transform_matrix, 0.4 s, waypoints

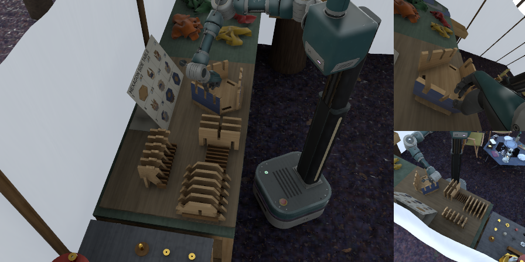R 446 -254 967, 2 -5 -100, -89 -46 1, 13, tips 14 34 125, 24 61 125, 6 61 125, -10 43 56, -22 41 51. Base. Camera 879 916 2191, -18 -60 -78, -94 34 -4
matrix: 0.460 -0.888 0.016 0.446 -0.886 -0.461 -0.048 -0.254 0.050 0.008 -0.999 0.967; gripper: 0.013; thumb: 0.014 0.034 0.125; index: 0.024 0.061 0.125; middle: 0.006 0.061 0.125; ring: -0.010 0.043 0.056; little: -0.022 0.041 0.051
base: 0.000 0.000 0.000

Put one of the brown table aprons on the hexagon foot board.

matrix: -0.032 -0.999 -0.012 0.458 -0.999 0.032 -0.034 -0.212 0.034 0.011 -0.999 1.006; gripper: 0.021; thumb: 0.015 0.029 0.125; index: 0.024 0.064 0.125; middle: 0.006 0.064 0.125; ring: -0.010 0.041 0.061; little: -0.021 0.039 0.058
